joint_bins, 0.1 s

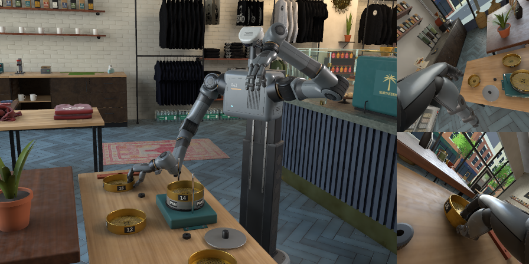R joints 14 26 -35 71 -31 -82 108, 570 -375 28, 16 -37 -91, 38 -83 40, 5, tips 17 35 123, 25 58 125, 6 55 125, -13 56 122. L joints 63 81 -21 116 82 -98 47, 542 272 574, 0 0 -100, -100 0 0, 96, tips 17 13 122, 29 -106 123, 6 -107 125, -18 -107 121. Torso joints 744. Base. Camera 1891 949 746, -80 -56 -23, -58 82 2

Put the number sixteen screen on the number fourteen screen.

128 128 128 128 128 128 128 0 128 127 128 128 127 128 128 128 128 128 128 128 128 128 128 128 128 128 128 255 128 128 128 128 128 128 128 128 128 128 128 128 128 128 128 128
